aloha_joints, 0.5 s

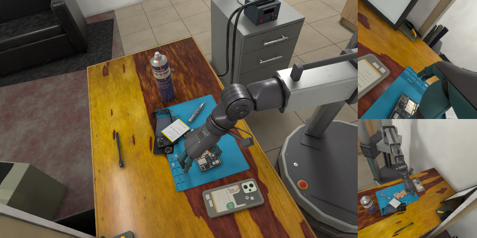R joints 53 88 140 10 -53 -16, 513 -558 52, 0 0 -100, 76 -65 0, 93, tips 15 -10 122, 24 102 119, 6 103 123, -9 31 78, -19 32 70. Torso joints 530. Camera 762 -408 665, -47 -38 -80, -47 87 -13
[0.931, 1.542, 0.140, 0.171, -0.918, -0.287, 1.00, 0.015, -0.010, 0.122, 0.024, 0.102, 0.119, 0.006, 0.103, 0.123, -0.009, 0.031, 0.078, -0.019, 0.032, 0.070, 0.530]

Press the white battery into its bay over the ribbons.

[0.943, 1.536, 0.147, -0.073, -0.868, 0.143, 0.82, 0.015, 0.003, 0.122, 0.024, 0.092, 0.123, 0.006, 0.092, 0.123, -0.009, 0.031, 0.078, -0.018, 0.033, 0.071, 0.530]
